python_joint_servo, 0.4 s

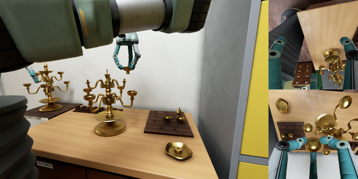R joints 116 65 -89 104 -127 140 122, 423 -381 1200, 2 2 -100, 69 72 3, 38, tips 0 -26 146, 23 14 146, -23 14 145. L joints 89 30 -64 106 -117 125 40, 429 73 1153, -14 -28 -95, 99 4 -15, 142, tips 0 82 147, 71 -41 147, -71 -41 147. Torso joints 430. Base. Camera -133 -395 1198, 98 -2 -18, -3 -100 -2
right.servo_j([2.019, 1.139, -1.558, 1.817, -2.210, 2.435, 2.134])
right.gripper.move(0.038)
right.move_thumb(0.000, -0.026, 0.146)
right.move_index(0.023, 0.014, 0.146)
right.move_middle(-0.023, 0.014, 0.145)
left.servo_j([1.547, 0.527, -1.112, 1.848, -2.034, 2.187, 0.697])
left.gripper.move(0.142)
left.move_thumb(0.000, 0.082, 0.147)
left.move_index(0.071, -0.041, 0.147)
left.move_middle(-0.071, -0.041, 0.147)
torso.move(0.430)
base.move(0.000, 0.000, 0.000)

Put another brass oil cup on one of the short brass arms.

right.servo_j([2.010, 1.130, -1.526, 1.864, -2.188, 2.445, 2.193])
right.gripper.move(0.023)
right.move_thumb(0.000, -0.016, 0.142)
right.move_index(0.011, 0.006, 0.141)
right.move_middle(-0.011, 0.007, 0.140)
left.servo_j([1.547, 0.526, -1.112, 1.848, -2.034, 2.187, 0.698])
base.move(0.000, 0.000, -0.001)
